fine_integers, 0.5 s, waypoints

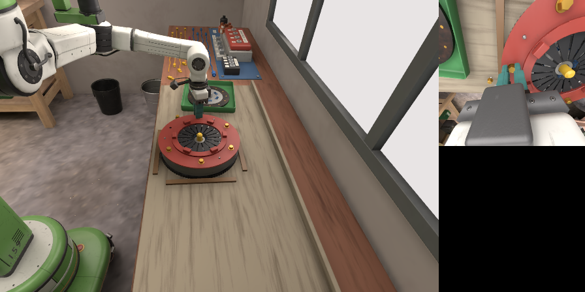R 686 369 114, 0 0 -100, 35 -94 0, 14. Base. Camera 734 -451 696, 4 73 -68, 100 0 6
68560,36888,11380,30900,5643,0,1388,0,0,0

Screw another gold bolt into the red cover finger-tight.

68534,36945,11342,31408,28,-2,700,-6,12,3
